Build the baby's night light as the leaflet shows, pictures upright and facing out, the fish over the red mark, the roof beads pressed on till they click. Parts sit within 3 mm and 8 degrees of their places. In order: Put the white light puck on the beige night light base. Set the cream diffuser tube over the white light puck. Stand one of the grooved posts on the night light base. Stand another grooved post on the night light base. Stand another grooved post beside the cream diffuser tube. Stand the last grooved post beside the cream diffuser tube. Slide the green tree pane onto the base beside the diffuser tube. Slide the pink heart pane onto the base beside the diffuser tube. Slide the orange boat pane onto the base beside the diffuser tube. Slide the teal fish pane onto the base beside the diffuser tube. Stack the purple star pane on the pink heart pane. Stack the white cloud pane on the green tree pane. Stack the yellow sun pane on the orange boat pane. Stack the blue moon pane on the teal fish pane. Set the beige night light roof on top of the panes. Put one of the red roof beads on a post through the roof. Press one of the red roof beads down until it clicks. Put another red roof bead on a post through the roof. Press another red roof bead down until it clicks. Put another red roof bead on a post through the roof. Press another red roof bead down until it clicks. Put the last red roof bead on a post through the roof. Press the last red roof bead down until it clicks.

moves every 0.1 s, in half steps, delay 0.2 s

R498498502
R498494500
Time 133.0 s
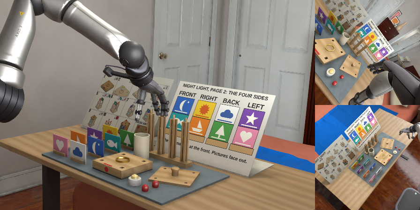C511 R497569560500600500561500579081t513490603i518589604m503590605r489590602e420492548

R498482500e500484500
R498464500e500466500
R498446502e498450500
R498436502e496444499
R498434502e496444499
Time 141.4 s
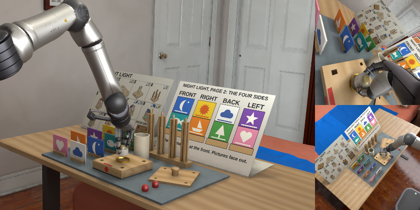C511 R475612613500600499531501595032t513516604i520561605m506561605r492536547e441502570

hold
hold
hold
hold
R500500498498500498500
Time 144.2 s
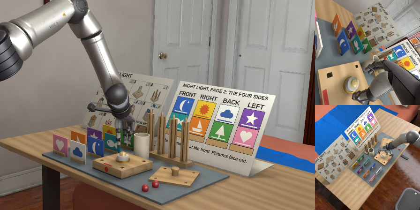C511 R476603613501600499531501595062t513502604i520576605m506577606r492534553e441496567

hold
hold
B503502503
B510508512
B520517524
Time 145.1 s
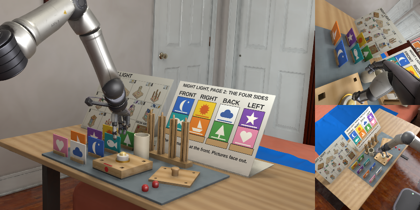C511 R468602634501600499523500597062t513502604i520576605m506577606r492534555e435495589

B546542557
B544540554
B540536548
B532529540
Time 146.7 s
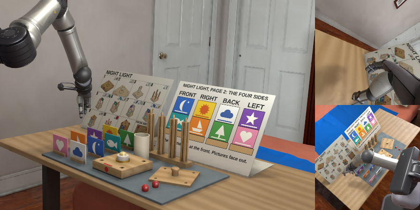C511 R427602700501600499496501600062t513502604i520576605m506577606r492534555e411495644

R535464464500486500500
R559474441500476500500
R584486419500466500500
R600494405500460500500
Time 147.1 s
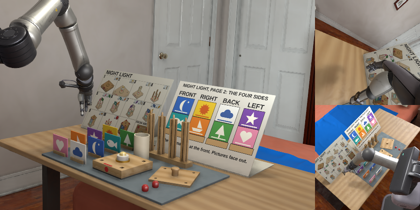C511 R431598697501600500491501600078t513494604i520585605m506585606r492534555e417490640

R607498396500456502500
R608498392500456502500
R608498392498454502500
R610498392498454502500
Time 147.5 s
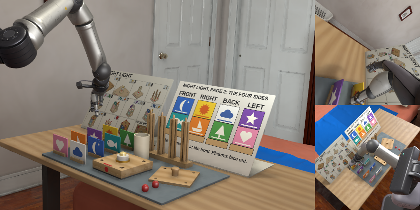C511 R445597685501600500472500596079t513494604i520585605m506585606r492534555e428490634

R610498392498454500500
R610498392500456500500
R610498392500456500500
R607500394498456500500
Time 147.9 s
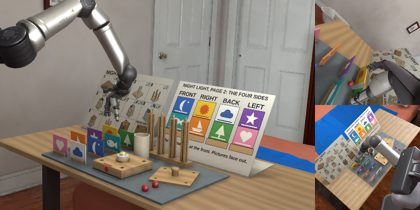C511 R464596668500600501448500586079t513494604i520585605m506585606r492534555e438494629

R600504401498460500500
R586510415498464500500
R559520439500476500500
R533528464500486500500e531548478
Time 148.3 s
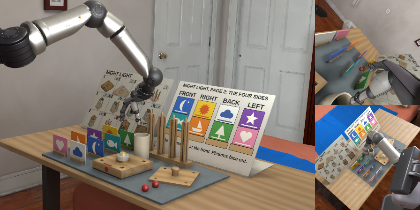C511 R482597651500600501429500570079t513494604i520585605m506585606r492534555e449502624

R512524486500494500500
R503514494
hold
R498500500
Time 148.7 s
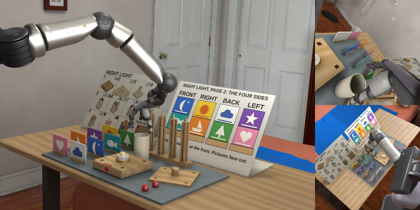C511 R490601643499600500421499562079t513494604i520585605m506585606r492534555e455511620

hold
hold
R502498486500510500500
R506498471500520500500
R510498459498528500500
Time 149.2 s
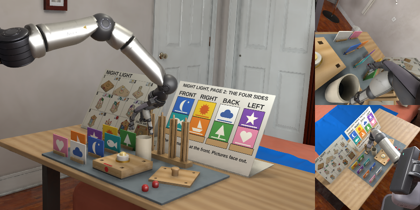C511 R490601643500600500422500562079t513494604i520585605m506585606r492534555e455511619

R509498461498528500500
R508498473500520498500
hold
hold
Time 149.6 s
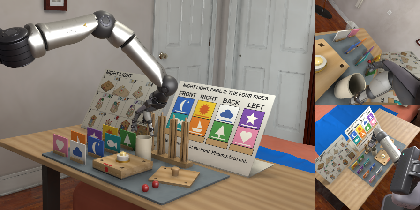C511 R492601637500600500432500573079t513494604i520585605m506585606r492534555e456508616

R498498498
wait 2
R498512500t500505500i500494500m500496500
R498526500
R498538500t500505500i500495500m500496500
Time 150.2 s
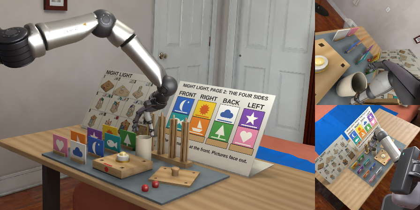C511 R493601636500600500433500574079t513494604i520585605m506585606r492534555e456508616

R498536500t500504500i500495500m500496500
R498526500t500505500i500495500m500495500
R498512500498500500500t500505500i500495500m500495500
Rt500504500i500495500m500495500
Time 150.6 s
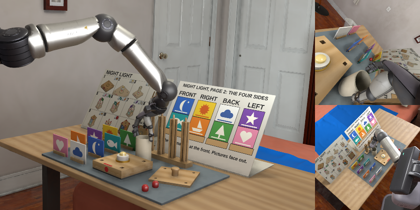C511 R493607636500600500433500574065t513501605i520577605m506579605r492534555e457513616

Rt500504500i500495500m500495500
R498498500500500500500t500504500i500495500m500495500
Rt500499500i500499500m500495500
Rt500499500m500495500
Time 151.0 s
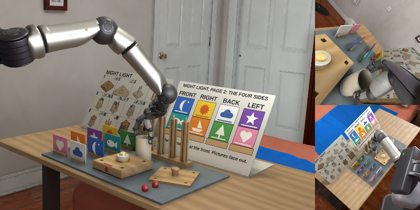C511 R493608636500600499433500574055t513505605i520571605m506573606r492534555e457513616

Rt500507500i499497500m500498499
Rt501516500i499494500m500496499r500500498
Rt501521498i499491499m500494498
Rt501518498m500492498r500500498
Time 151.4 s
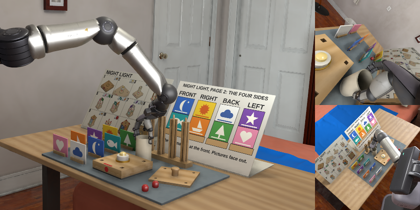C511 R493608636500600500433500574054t513504605i520570605m506570606r492534555e457514616

Rt501518498i499490499m500491498r500500498
R498488500r500500498
R498472500r500500498
R494448497
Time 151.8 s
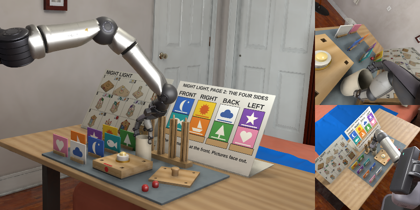C511 R493608636500600500433500574051t513507605i520570605m506571605r492534553e457514616

R491422493r500500498e485438494
R479406475e478416487
R462402452e468402480
R444420426t500518498r500501498
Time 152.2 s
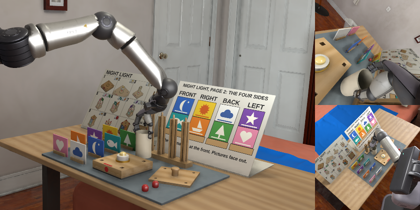C511 R492600636500600500433500574051t513507605i520570605m506571605r492534550e455504615

R428452407
R427484403
R431510412r500501499
R450526437
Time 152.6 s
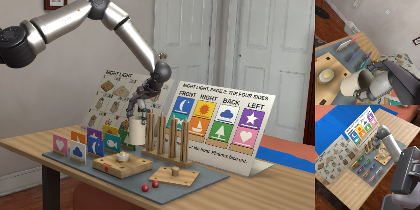C511 R485589626501600500433501574051t512507605i520570605m506571605r492535548e451493612

R469536463e515510482
R486534484
hold
hold
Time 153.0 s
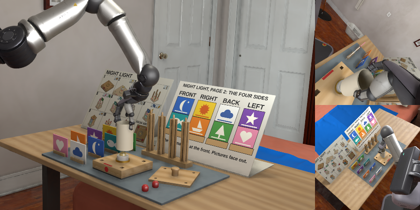C511 R476592614500600500433500574051t512507605i520570605m506571605r492536547e450489609

hold
hold
hold
R498500500498500502500
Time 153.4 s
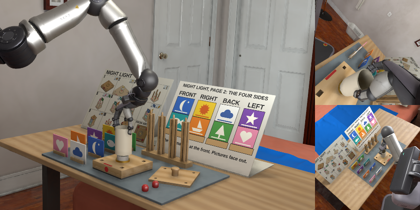C511 R476594613500600499433500574051t512507605i520570605m506571605r492536547e452491608

R498502500497500504500
R498506502
R498510502
R496512499
R498514500
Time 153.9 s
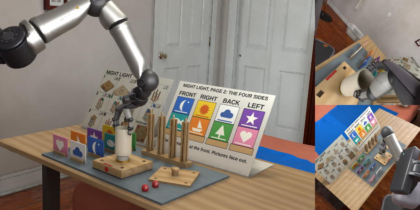C511 R476595613499600498433500574051t512507605i520570605m506571605r492536547e452492609

R498512500
R498514500
R498514500
R498514500
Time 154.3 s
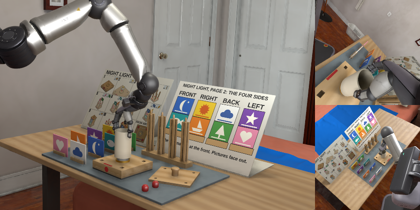C511 R476597613498600498433500574051t512507605i520570605m506571605r492536547e453493609

R498512500
R498512500
Rt502518498m499492499r500500499
hold
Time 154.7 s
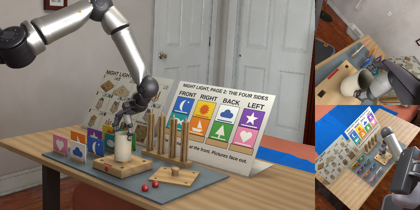C511 R476600613498600498433500574051t512507605i520570605m506571605r492536547e454496608

R498500502
hold
hold
hold
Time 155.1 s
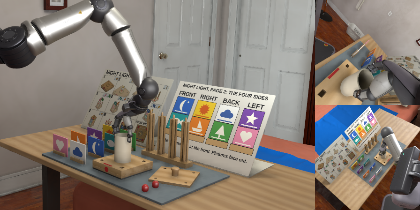C511 R476601613498600498433500574051t513507604i520570605m505570605r492536547e455496608

hold
hold
R498500500
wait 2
Rt500509500i500495500m500496500
R498496502t500499500i500499500m500499500
Rt500498500i500501500m500501500
R498490500t500498500i500503500m500503500
R498476500t500497500i500504500m500504500
R500456502t500494500i500508500m500507500r500499502
R506438515t500495500r500498505
R515430534500498500500t500498500r500498505e472464512
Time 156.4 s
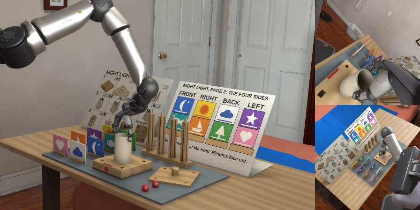C511 R476599613498600498433500574059t513502605i520574605m505574605r492536547e453494609

R532434563500496500500m501502500r500499505e477480521
R546446591500494498500r500500504e486498526
R559454615500492498500r500500503
R565456626500492498500
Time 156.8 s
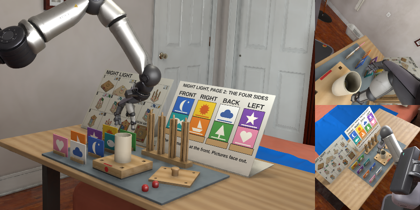C511 R479588620499600498432500573068t513499604i520579605m505579605r492534553e449490612

R569454633502492498500r500500501
R565456630502492498500
R557470617502492498500
R547488597502494498500
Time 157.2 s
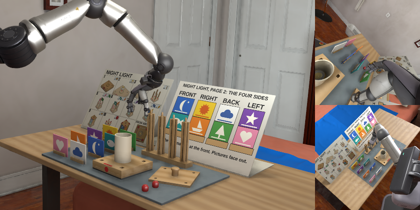C511 R490581640499600498429501570068t513499604i520579605m505580605r492534555e449497619

R532514563
R516530530
R505528509
hold
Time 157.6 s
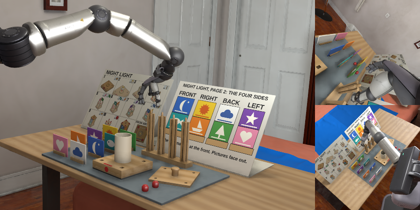C511 R497579655500600499426501568068t513499604i520579605m505580605r492534555e452506621

hold
hold
hold
hold
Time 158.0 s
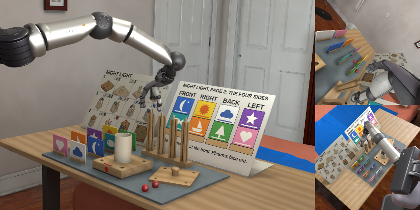C511 R498583656500600500426500568068t513499604i520579605m505580605r492534555e453510622

hold
R496498497
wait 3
R498510498t500504500i500495500m500496500
R498522498t500505500m500495500
R498536498t500505500i500495500m500495500
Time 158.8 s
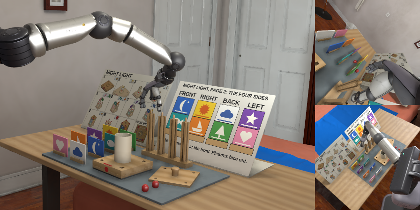C511 R498583656500600500426500568066t513500605i520578605m505579605r492534555e453510622

R498540500502502500500t500505500i500495500m500495500
R498540500t500505500i500495500m500495500
R498532500t500505500i500495500m500495500
R498520500500500500500t500504500i500495500m500495500
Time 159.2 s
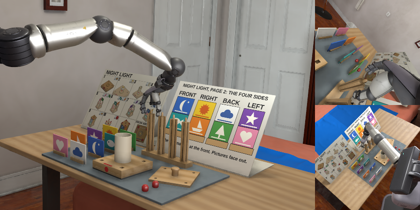C511 R498590656500600500427500568053t513506605i520571605m505572605r492534555e454514622

Rt500504500i500495500m500495500
R498502500t500504500i500495500m500495500
Rt500504500i500495500m500495500
Rt500504500i500495500m500495500
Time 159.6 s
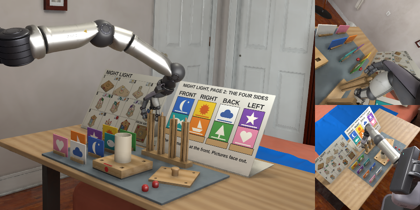C511 R498593656500600500427500568043t513511605i520566605m505567605r492534555e454516622

Rt500504500i500495500m500495500
Rt500504500i500495500m500495500
Rt500504500i500495500m500495500
Rt500504500i500495500m500495500
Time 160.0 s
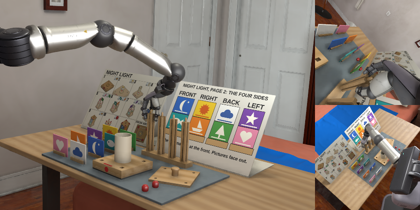C511 R498593656500600500427500568032t513515605i520560605m505560605r492534555e455516622

Rt500505500i500495500m500495500
Rt500505500i500495500m500495500
Rt500505500i500495500m500495500
Rt500505500i500495500m500495500
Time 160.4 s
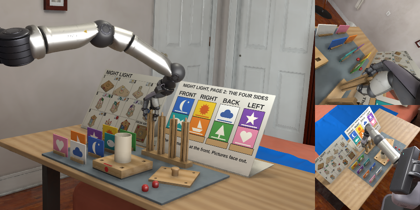C511 R498593656500600500427500568021t513520605i520553605m505554605r492534555e455516622

Rt500501500i500499500m500499500
Rt500506499i499498499m500498499r500500499
Rt500509497i499497498m500497498r500500497
hold
Rt501509498i499494499m500495498r500500498
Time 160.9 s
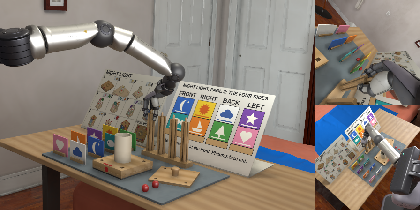C511 R498593656500600500427500568017t513522605i520551606m505551606r492534555e455516622

R496488499r500500498
R496472499r500500498e501480494
R496454499
R496438499r500500498
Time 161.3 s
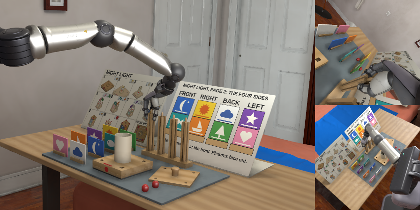C511 R498592656500600500427500568016t513522605i520550606m506551605r492534552e455516622

R483436492
R458442482
R428458468i500496498m499496499r500501499
R399472454
